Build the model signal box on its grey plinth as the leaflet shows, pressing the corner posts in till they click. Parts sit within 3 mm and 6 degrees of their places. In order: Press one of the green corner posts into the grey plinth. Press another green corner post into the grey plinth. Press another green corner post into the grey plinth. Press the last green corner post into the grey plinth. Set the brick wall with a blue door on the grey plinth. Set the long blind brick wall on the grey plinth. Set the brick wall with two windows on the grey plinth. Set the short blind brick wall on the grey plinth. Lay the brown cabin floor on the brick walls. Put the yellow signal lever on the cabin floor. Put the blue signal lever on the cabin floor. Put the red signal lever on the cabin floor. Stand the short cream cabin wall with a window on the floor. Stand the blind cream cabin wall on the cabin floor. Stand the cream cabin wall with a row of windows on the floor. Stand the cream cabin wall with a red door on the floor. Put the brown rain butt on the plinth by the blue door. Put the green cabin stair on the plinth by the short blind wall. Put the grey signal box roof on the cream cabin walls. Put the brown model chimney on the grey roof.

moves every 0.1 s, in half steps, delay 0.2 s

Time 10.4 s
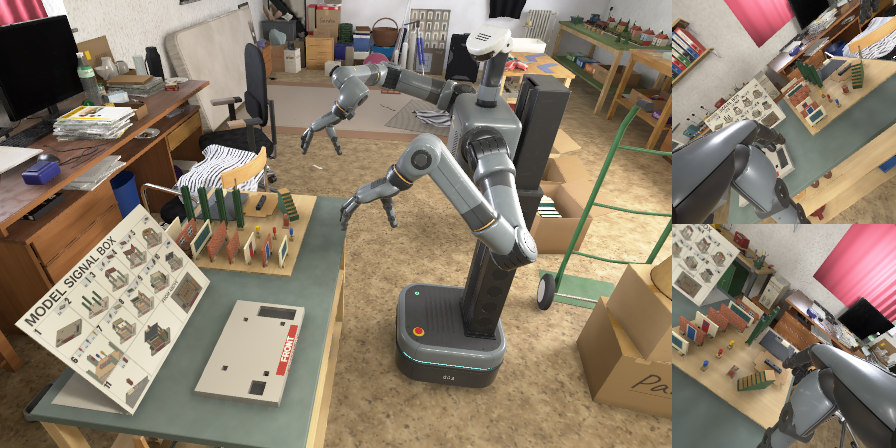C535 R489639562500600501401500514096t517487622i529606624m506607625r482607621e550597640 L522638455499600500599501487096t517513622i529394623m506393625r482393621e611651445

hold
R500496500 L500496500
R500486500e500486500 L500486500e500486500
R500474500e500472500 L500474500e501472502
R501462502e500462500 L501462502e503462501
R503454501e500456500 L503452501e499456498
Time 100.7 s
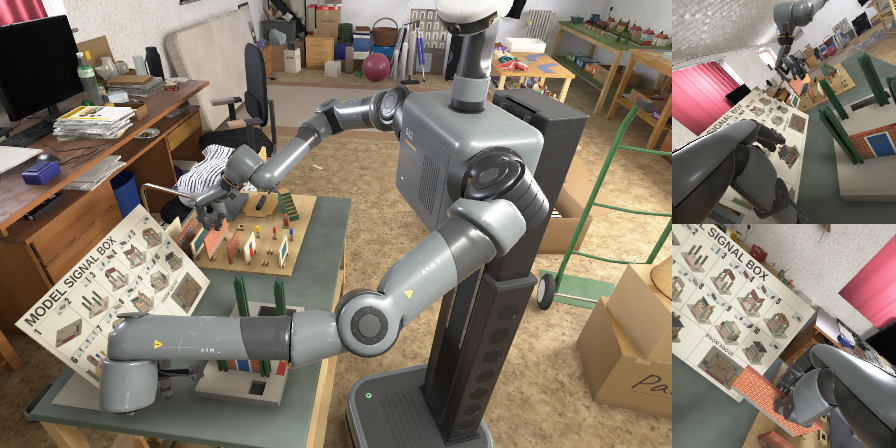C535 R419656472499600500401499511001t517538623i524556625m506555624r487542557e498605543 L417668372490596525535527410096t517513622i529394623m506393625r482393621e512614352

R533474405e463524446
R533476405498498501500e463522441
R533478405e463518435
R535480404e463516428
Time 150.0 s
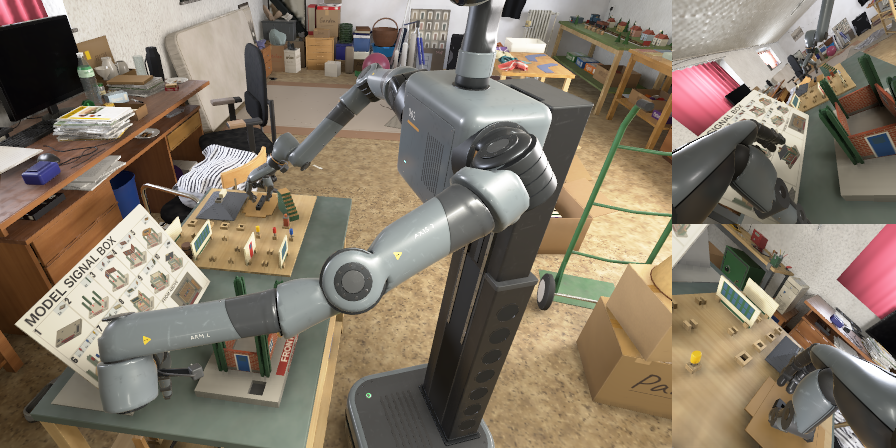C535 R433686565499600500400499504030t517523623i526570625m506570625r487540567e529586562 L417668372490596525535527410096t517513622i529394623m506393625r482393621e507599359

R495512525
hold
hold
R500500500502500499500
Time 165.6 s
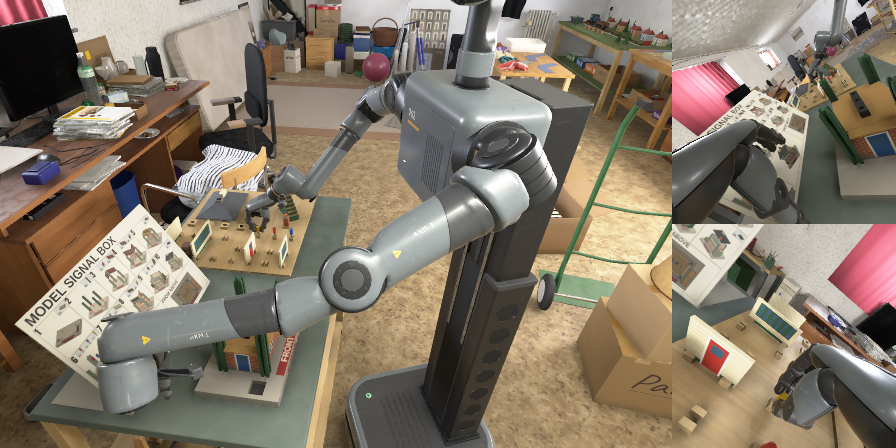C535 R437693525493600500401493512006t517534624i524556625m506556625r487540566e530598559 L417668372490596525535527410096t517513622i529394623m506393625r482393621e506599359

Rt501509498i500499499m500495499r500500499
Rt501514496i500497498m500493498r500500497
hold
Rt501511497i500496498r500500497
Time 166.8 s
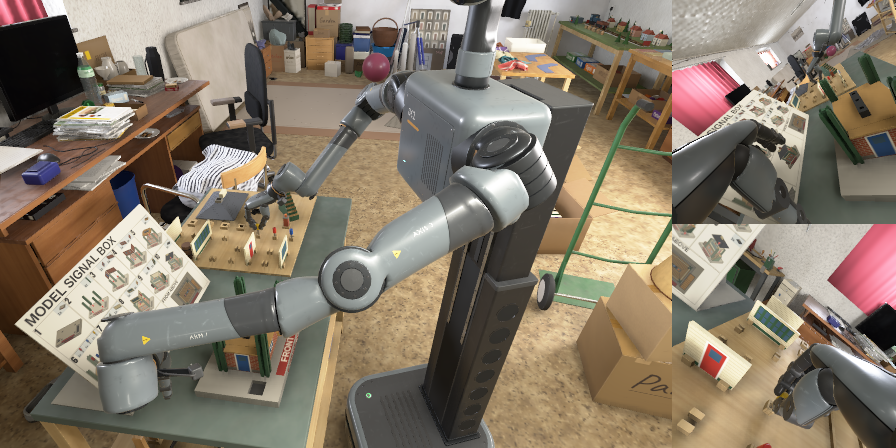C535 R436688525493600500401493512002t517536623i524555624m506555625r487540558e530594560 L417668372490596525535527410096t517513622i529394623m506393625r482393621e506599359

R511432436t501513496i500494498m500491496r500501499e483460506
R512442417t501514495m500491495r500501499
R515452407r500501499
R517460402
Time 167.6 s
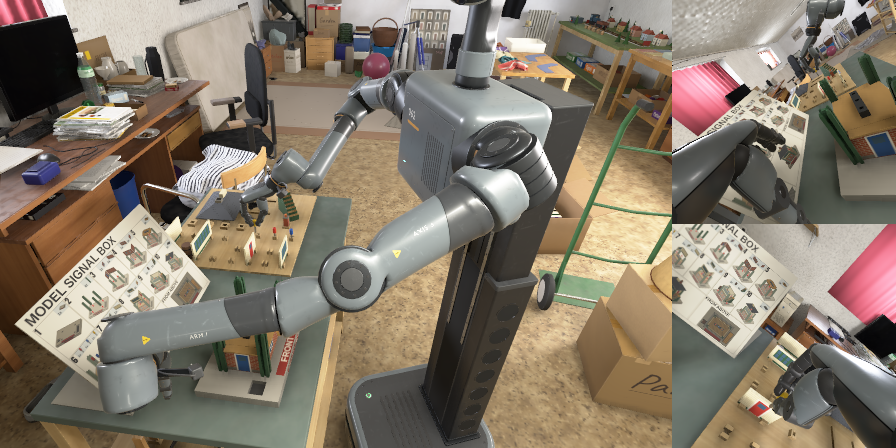C535 R442665490493600500401493512002t517537623i524554624m506555624r486542556e522595558 L417668372490596525535527410096t517513622i529394623m506393625r482393621e507599359

R517480398
R517482396e454560438
R517484396e452556428
R517486396e454554421
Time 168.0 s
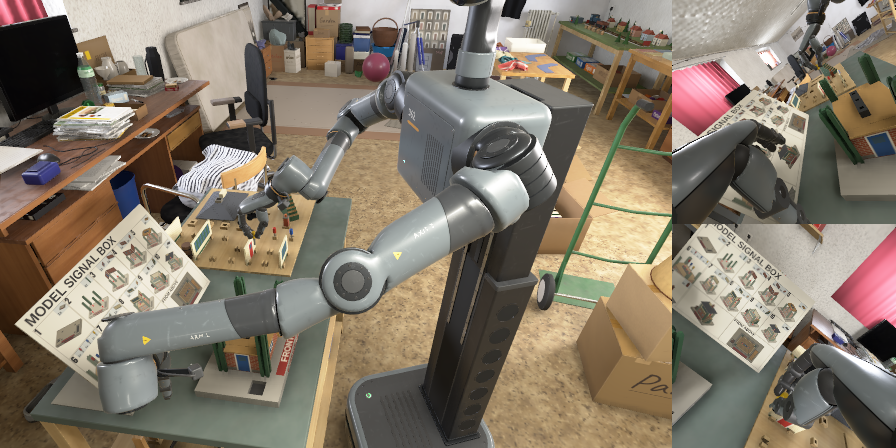C535 R446660468493600501401493512002t517537623i524554624m506555624r486542556e513609546 L417668372490596525535527410096t517513622i529394623m506393625r482393621e507599359

R517490396e456548416
R519494395e458542411
R519498395e463536405
R517502396e468530403
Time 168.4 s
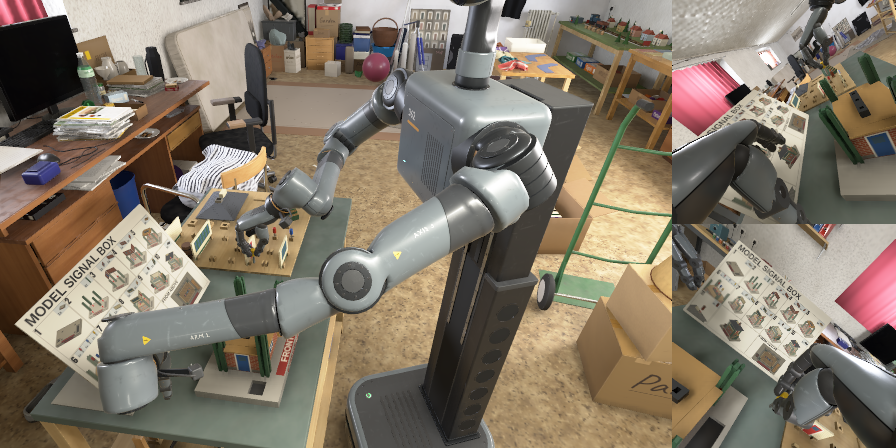C535 R450658444493600501401493512002t517537623i524554624m506555624r486542556e504619528 L417668372490596525535527410096t517513622i529394623m506393625r482393621e507599359

R517512398499500498500t500513496m500490495e475522405
R516522406
R512530434
R508532463
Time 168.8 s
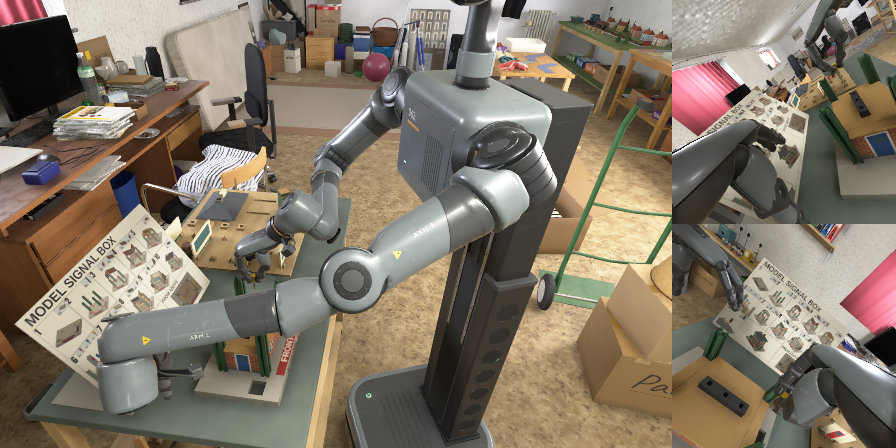C535 R454661422493600501401493512002t517536623i524554624m506555624r486542556e498625507 L417668371490596525535527410096t517513622i529394623m506393625r482393621e506599359

R503520486
hold
hold
R500500500
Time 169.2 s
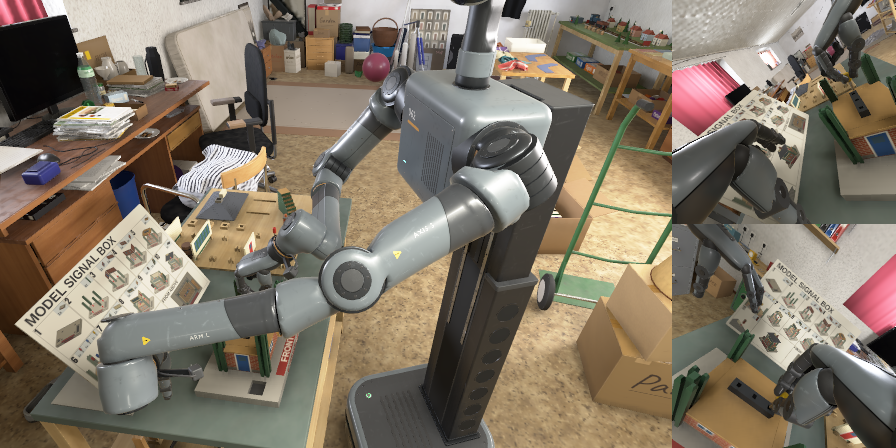C535 R455665417493600501401493512002t517536623i524554624m506555624r486542556e499626503 L417668372490596525535527410096t517513622i529394623m506393625r482393621e506599359

hold
R498502501
R497504503
R496504506498500501500
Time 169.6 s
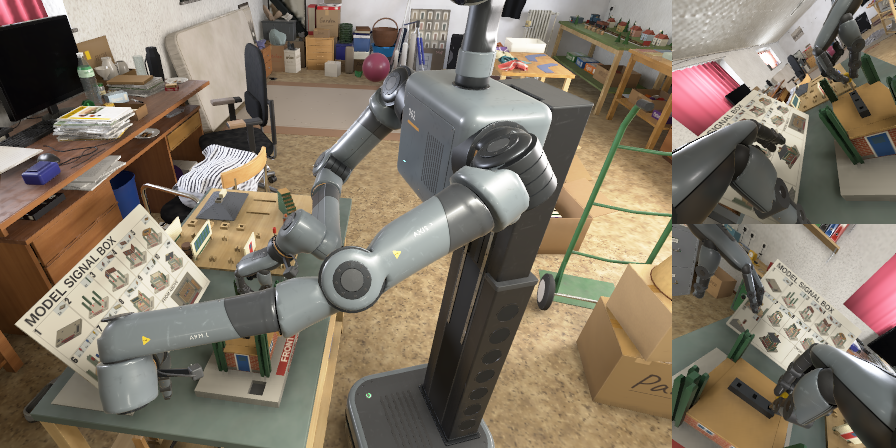C535 R454666417493600500401493512002t517536623i524554624m506555624r486542556e499626503 L417668372490596525535527410096t517513622i529394623m506393625r482393621e506599359

R496502506
R497502503
R499502503497500499500
R499504503
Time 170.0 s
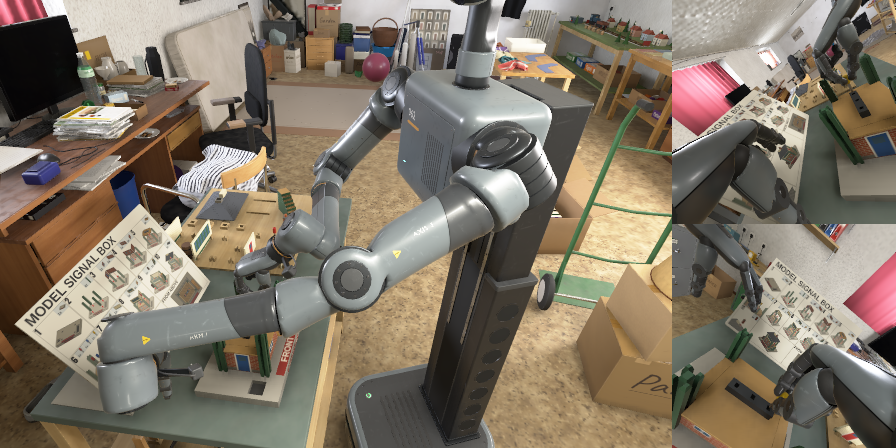C535 R454666418493600500401493512002t517536623i524554624m506555624r486542556e499626504 L417668372490596525535527410096t517513622i529394623m506393625r482393621e506599359

R499508503
R501510502
R500510500
hold
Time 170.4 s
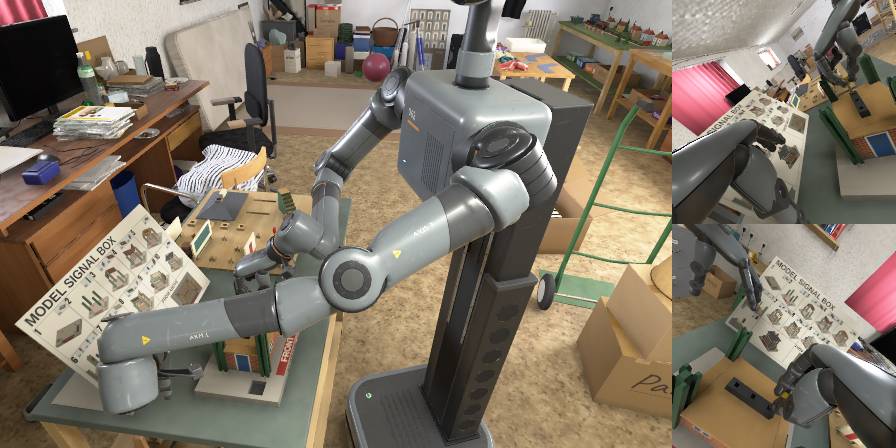C535 R453668418494600499401494512002t517536623i524554624m506555624r486542556e500627505 L417668372490596525535527410096t517513622i529394623m506393625r482393621e506599359

hold
hold
R500502500
R500504500
R500504500t499513495i500495498m500489494
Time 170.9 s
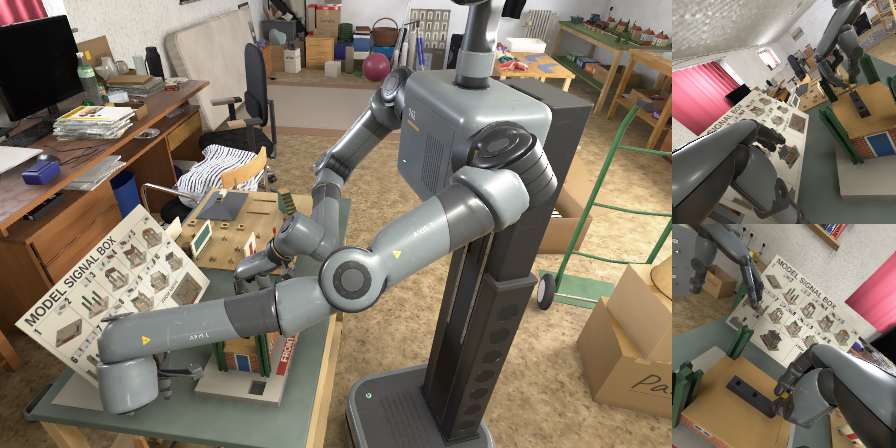C535 R453669418494600499401494512002t517536623i524554624m506555624r486542556e500627505 L417668372490596525535527410096t517513622i529394623m506393625r482393621e506599359

hold
hold
hold
R501510502
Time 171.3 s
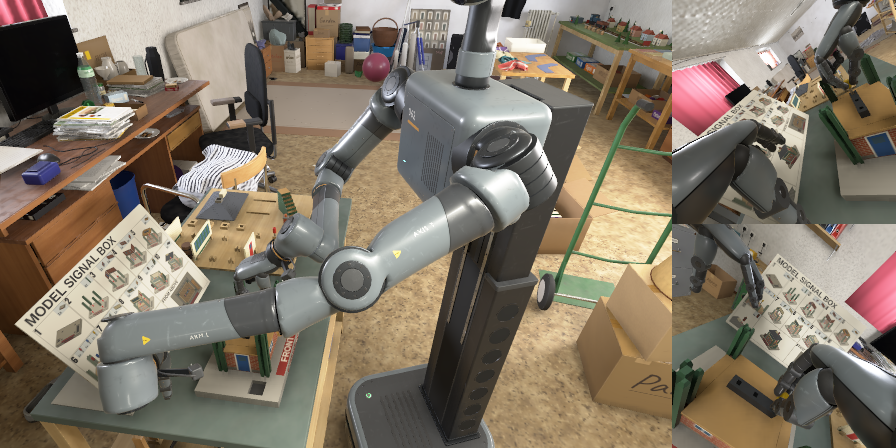C535 R453669418494600499401494512002t516536623i524554624m506555624r486542556e500627505 L417668372490596525535527410096t517513622i529394623m506393625r482393621e506599359

R501518502
R502512499
hold
R500502500
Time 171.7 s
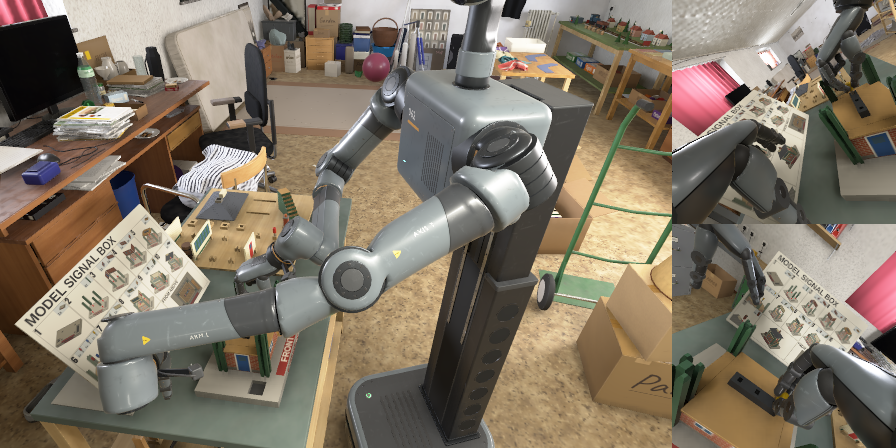C535 R453672418494600499401494512002t516536623i524554624m506555624r486542556e501627505 L417668372490596525535527410096t517513622i529394623m506393625r482393621e506599359

hold
Rt500510497i500497499m500492496
Rt500503499i500499500m500497499
Rt500499500i500501500m500501500
Rt500499500i500501500m500501500
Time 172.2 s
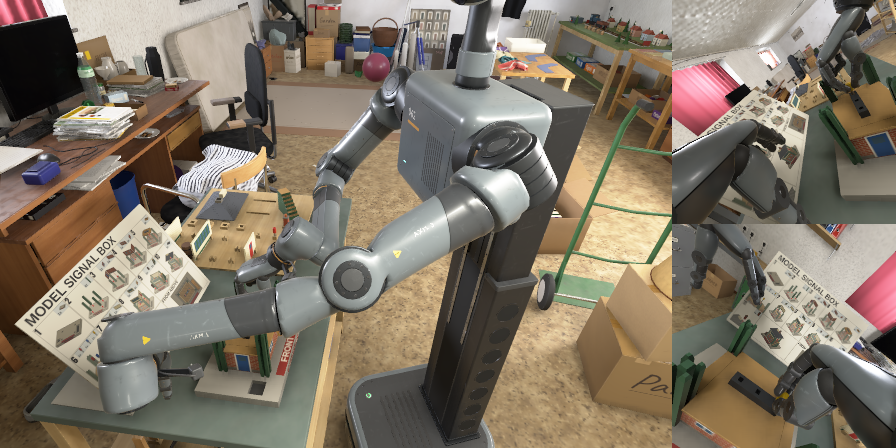C535 R453672418494600499401494512003t516536623i524554624m506555624r486542556e501627505 L417668372490596525535527410096t517513622i529394623m506393625r482393621e506599359

Rt500498500i500502500m500502500
Rt500498500i500503500m500502500
Rt500494500i501507500m500508500r500499502
Rt500493500i501509500m500510500r500499505
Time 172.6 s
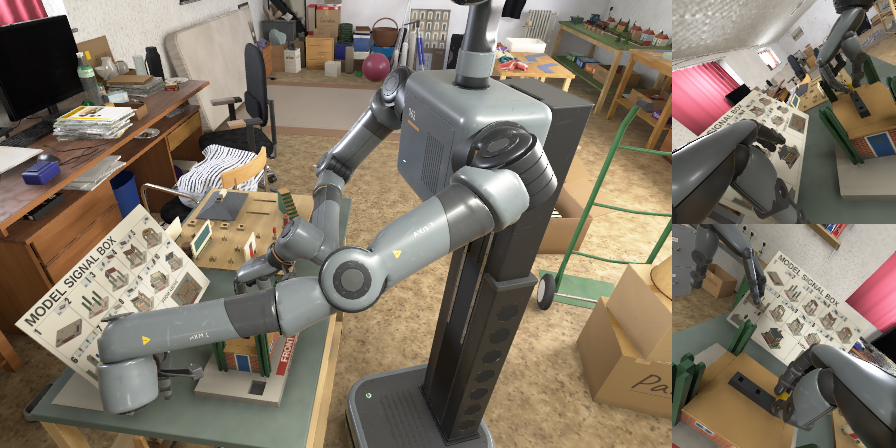C535 R453672418494600499401494512007t517533623i524557624m506557625r486542556e501627505 L417668372490596525535527410096t517513622i529394623m506393625r482393621e506599359

Rt500496500m500507500r500499505
Rr500499506
Rr500499505
Rr500499504
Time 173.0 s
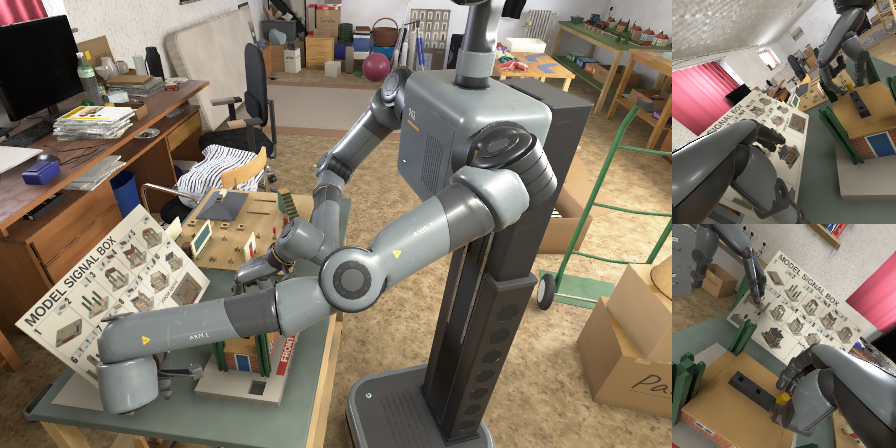C535 R453672418494600499401494512022t516527623i525565624m506566625r487541562e501627505 L417668372490596525535527410096t517513622i529394623m506393625r482393621e506599359

hold
Rr500500501
Rr500500501
hold
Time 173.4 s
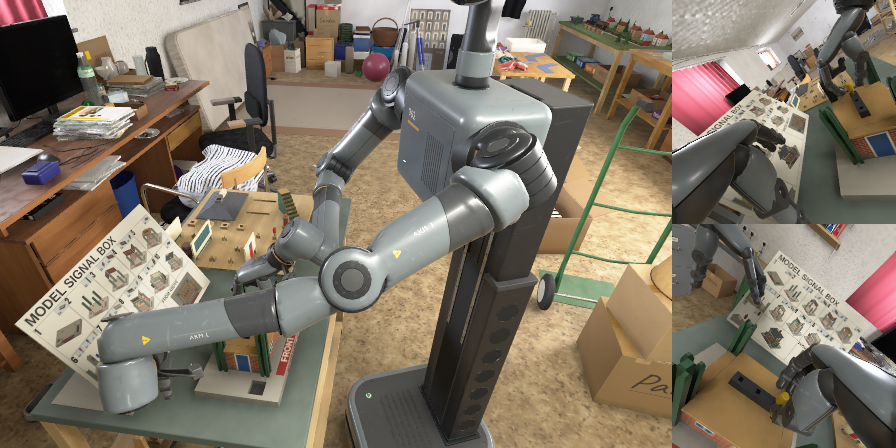C535 R453672418494600499401494512022t516528623i525565624m506566625r487540566e501627505 L417668372490596525535527410096t517513622i529394623m506393625r482393621e506599359

R500496500t500498500i500502500m500502500
R500476500e490492502
R501454502m500501500e486488503
R502442512e488490509
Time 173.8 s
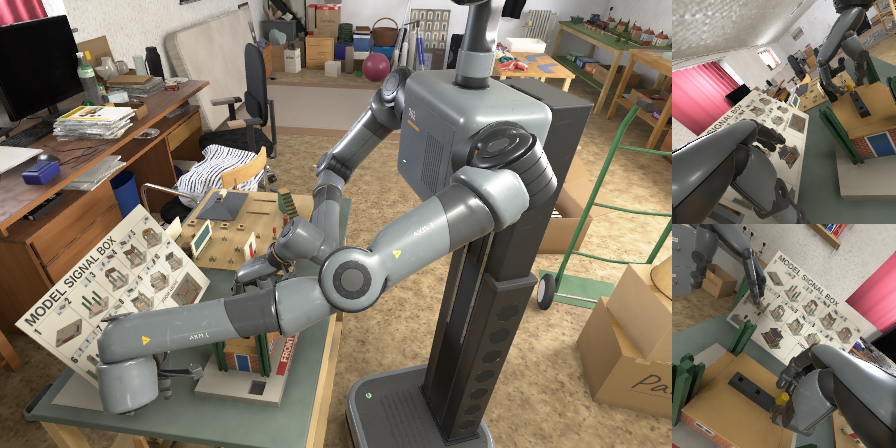C535 R453670418494600499401494512025t516526623i525567624m506567625r487540567e500627505 L417668372490596525535527410096t517513622i529394623m506393625r482393621e506599359

R503442525e495490521
R507456553e507490547
R510476584e520488576
R513496600e532484593
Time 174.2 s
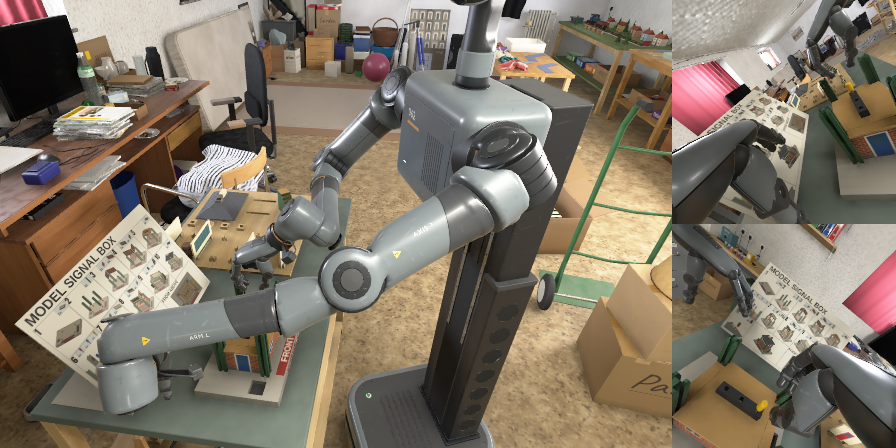C535 R454658424494600498401494512025t516526623i525567624m506568625r487540567e499624511 L417668371490596525535527410096t517513622i529394623m506393625r482393621e506598360

R512508602503500501500e540478596
R512516602e546470594
R512520600e551462592
R513526598e554454587
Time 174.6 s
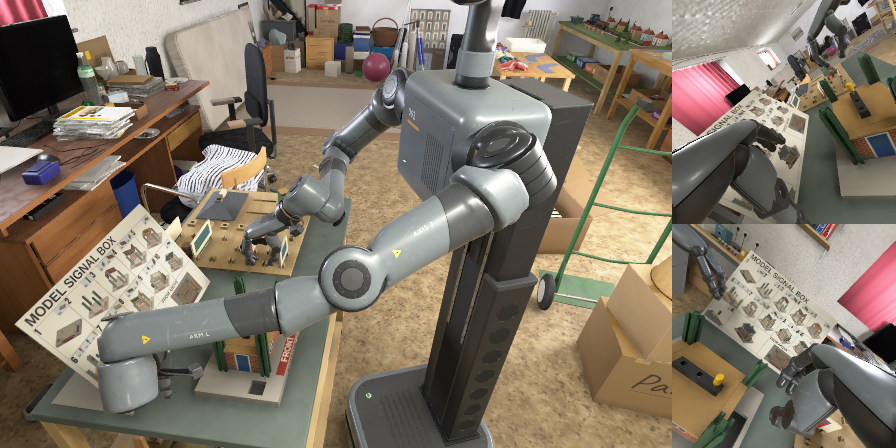C535 R457659447493600499401493512025t516526623i525567624m506568625r487540567e508619532 L417668372490596525535527410096t517513622i529394623m506393625r482393621e506598360

R513528598e553446580
R511530598e553438574
R513530598e550432565
R513532598e547426557
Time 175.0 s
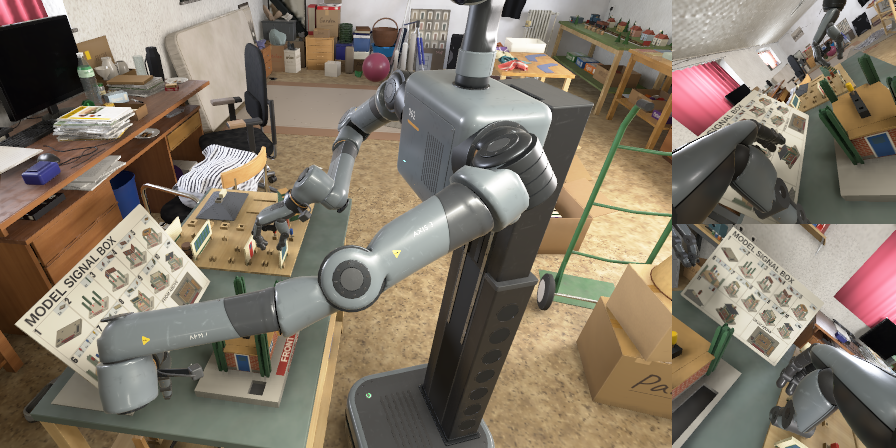C535 R459665468493600499401494512025t516526623i525567624m506568625r487540567e519607550 L417668372490596525535527410096t517513622i529394623m506393625r482393621e506598360

R512534596503500501500e541426547
R512536596
R512536596
R510538596
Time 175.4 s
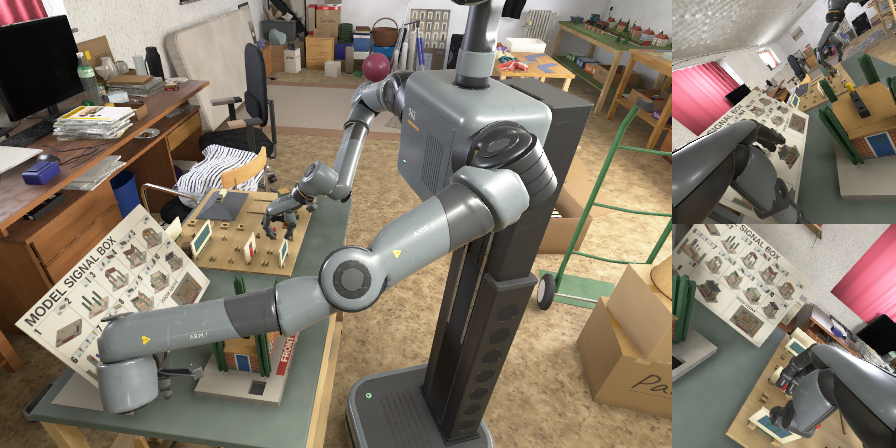C535 R462672490493600500401493512025t516526623i525567624m506568625r487540567e529591561 L417668372490596525535527410096t517513622i529394623m506393625r482393621e506598360

R512540596
R511540592e516458509
R510540586e511466507
R508534567
